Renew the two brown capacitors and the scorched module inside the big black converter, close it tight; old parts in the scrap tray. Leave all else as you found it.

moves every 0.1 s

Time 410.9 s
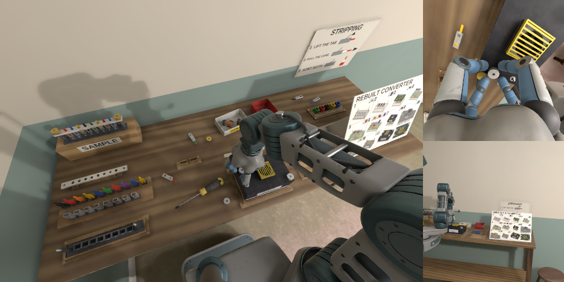C558 R529647310500600499503499400036t500473657i527500657m500527657r474500657e560548254 E570558

hold
hold
R500500500501500500500
hold
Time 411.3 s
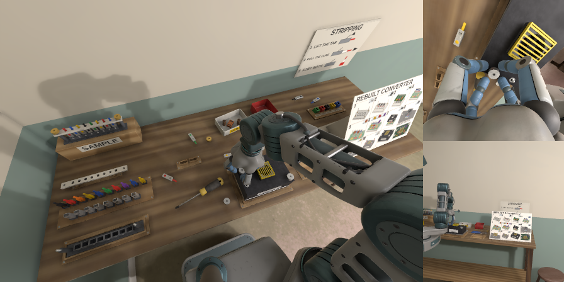C558 R529647310500600500505500400036t500473657i527500657m500527657r474500657e560548254 E570558

R500500499500500500500
Rt500504500i496500500m500496500r504500500
R501500500500498500500
R501500500500497500500t500504500i496500500m500496500
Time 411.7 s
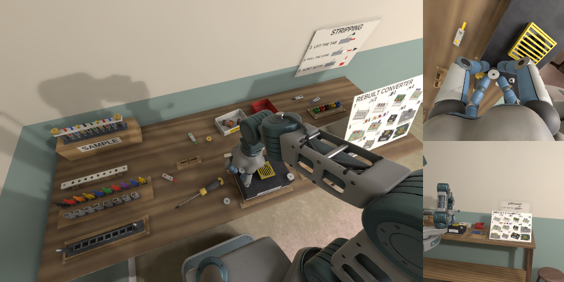C558 R530647310500600500507500400029t500476657i524500657m500524657r476500657e560548254 E570558

R501500500500497500500t500504500i496500500m500496500r504500500
R500500500t500504500i496500500m500496500r504500500
Rt500504500i496500500m500496500
R500500500500504500500t500504500i496500500m500496500r504500500
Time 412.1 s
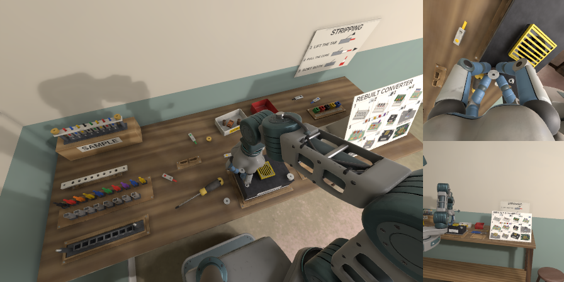C558 R530647310500600500509500400023t500479657i521500657m500521657r479500657e560548254 E570558

R500500500500525500500t500503499i495500498m500495498r505500498
R500500500500548500500t500512494i481500490m500481490r519500490
R500500500500560500500t500520488i469500480m500469480r531500480
R500500500500562500500t500522486i466500477m500466477r534500477
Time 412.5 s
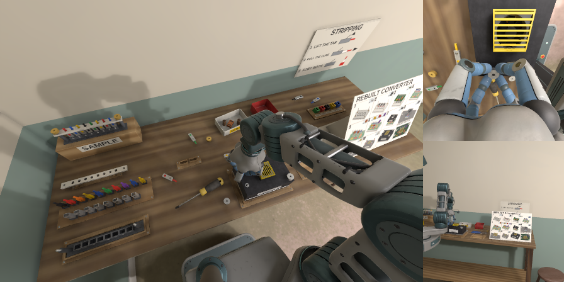C558 R530647310500600500445500417018t500482656i518500657m500519657r482500657e560548254 E570558

R500499500500563500500
R500499500500563500500
R500499500500563500500
R500499500500562500500
